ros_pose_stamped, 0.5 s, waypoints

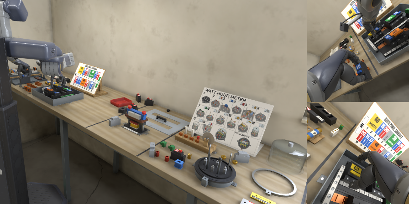R 635 21 71, 2 -1 -100, 79 -62 2, 79, tips 15 -1 124, 24 94 125, 7 94 125, -10 41 63, -22 40 56. L 557 243 143, 0 0 -100, -81 59 0, 39, tips 15 -16 124, 23 -70 125, 7 -70 126, -10 -43 56, -22 -42 51. Base. Camera -1159 -811 658, 94 2 -34, 5 -100 9
right_pose: {position: {x: 0.6354, y: 0.0208, z: 0.0715}, orientation: {x: 0.899, y: 0.437, z: 0.007, w: 0.009}}
right_gripper: {position: 0.0795}
right_thumb: {thumb_x: 0.0149, thumb_y: -0.0006, thumb_z: 0.1243}
right_index: {index_x: 0.0238, index_y: 0.0940, index_z: 0.1254}
right_middle: {middle_x: 0.0067, middle_y: 0.0938, middle_z: 0.1251}
right_ring: {ring_x: -0.0100, ring_y: 0.0407, ring_z: 0.0630}
right_little: {little_x: -0.0220, little_y: 0.0402, little_z: 0.0560}
left_pose: {position: {x: 0.5572, y: 0.2431, z: 0.1430}, orientation: {x: -0.453, y: 0.891, z: 0.001, w: 0.001}}
left_gripper: {position: 0.0386}
left_thumb: {thumb_x: 0.0152, thumb_y: -0.0162, thumb_z: 0.1243}
left_index: {index_x: 0.0230, index_y: -0.0700, index_z: 0.1253}
left_middle: {middle_x: 0.0068, middle_y: -0.0696, middle_z: 0.1260}
left_ring: {ring_x: -0.0100, ring_y: -0.0432, ring_z: 0.0557}
left_little: {little_x: -0.0220, little_y: -0.0422, little_z: 0.0505}
base: {forward: 0.0000, left: 0.0000, turn_left: 0.000}

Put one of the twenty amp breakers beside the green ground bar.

right_pose: {position: {x: 0.6350, y: 0.0204, z: 0.0819}, orientation: {x: 0.899, y: 0.437, z: 0.007, w: 0.009}}
right_gripper: {position: 0.0803}
right_thumb: {thumb_x: 0.0149, thumb_y: -0.0007, thumb_z: 0.1242}
right_index: {index_x: 0.0238, index_y: 0.0945, index_z: 0.1253}
right_middle: {middle_x: 0.0067, middle_y: 0.0937, middle_z: 0.1250}
right_ring: {ring_x: -0.0101, ring_y: 0.0402, ring_z: 0.0658}
right_little: {little_x: -0.0212, little_y: 0.0392, little_z: 0.0580}
left_pose: {position: {x: 0.5571, y: 0.2430, z: 0.1433}, orientation: {x: -0.453, y: 0.892, z: 0.004, w: 0.002}}
left_gripper: {position: 0.0243}
left_thumb: {thumb_x: 0.0168, thumb_y: -0.0382, thumb_z: 0.1196}
left_index: {index_x: 0.0219, index_y: -0.0596, index_z: 0.1229}
left_middle: {middle_x: 0.0060, middle_y: -0.0582, middle_z: 0.1225}
left_ring: {ring_x: -0.0101, ring_y: -0.0434, ring_z: 0.0556}
left_little: {little_x: -0.0214, little_y: -0.0413, little_z: 0.0509}
